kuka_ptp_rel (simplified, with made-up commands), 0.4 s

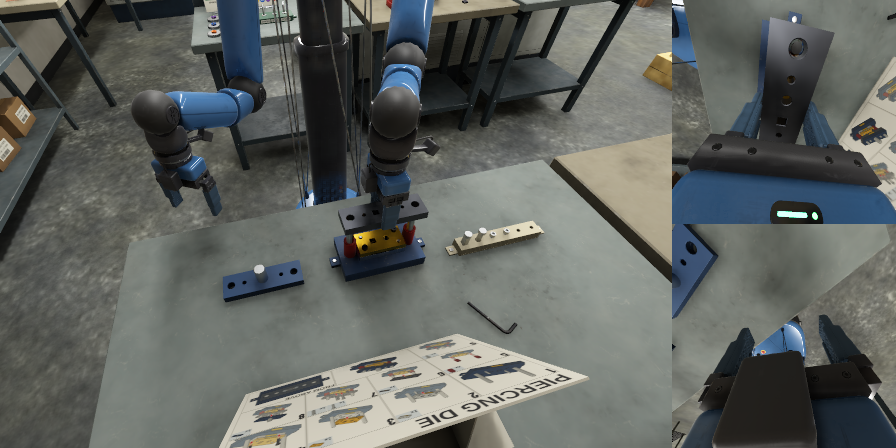R joints 30 8 111 0 -115 0, 429 -416 116, 6 -4 -100, -50 -87 0, 94. L joints -25 37 72 0 -109 -64, 591 -25 152, 1 0 -100, 100 2 1, 56. Torso joints 767. Base. Camera 996 -209 645, -62 13 -77, 24 97 -3

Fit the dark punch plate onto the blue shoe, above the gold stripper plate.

R: PTP_REL {A1 -0.02, A2 0.04, A3 -0.06, A4 -0.01, A5 0.01, A6 0.02}
L: PTP_REL {A1 0.01, A2 -0.73, A3 -2.84, A4 0.01, A5 3.56, A6 0.01}
L: GRIP(45.9)
